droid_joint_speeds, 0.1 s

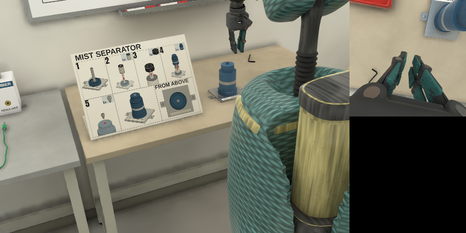R joints 133 38 50 94 118 79 51, 792 -241 145, 6 -5 -100, 16 99 -3, 16. Torso joints 421. Base. Camera -585 515 700, 83 -27 -49, -35 -94 -6

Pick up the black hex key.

[-0.24, 0.05, 0.14, -0.25, -0.22, 0.08, -1.72, 0.85, 0.000, 0.000, 0.000, 0.00]
